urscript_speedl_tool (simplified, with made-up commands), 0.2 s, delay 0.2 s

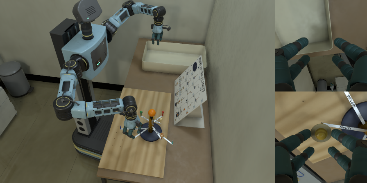R -26 1032 701, 7 100 -5, 64 0 76, 32, tips 19 -24 131, 19 25 131, -19 21 131, -19 -21 131. L 140 903 1416, 0 100 0, -34 0 -94, 43, tips 19 30 131, 19 -29 131, -19 -29 131, -19 29 131. Base. Camera 1175, 0 71 70, 100 0 0

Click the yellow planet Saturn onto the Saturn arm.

right: speedl(in_tool([0.000, 0.000, 0.003, 0.00, 0.00, 0.00]), a=5)
right: rq_move(215)
right: set_thumb([0.000, 0.000, 0.000])
right: set_index([0.000, 0.000, 0.000])
right: set_middle([0.000, 0.000, 0.000])
right: set_ring([0.000, 0.000, 0.000])
left: speedl(in_tool([-0.002, 0.000, -0.001, 0.00, 0.00, 0.00]), a=5)
left: rq_move(157)
left: set_thumb([0.000, 0.000, 0.000])
left: set_index([0.000, 0.000, 0.000])
left: set_middle([0.000, 0.000, 0.000])
left: set_ring([0.000, 0.000, 0.000])
set_base([0.000, 0.000, 0.00])
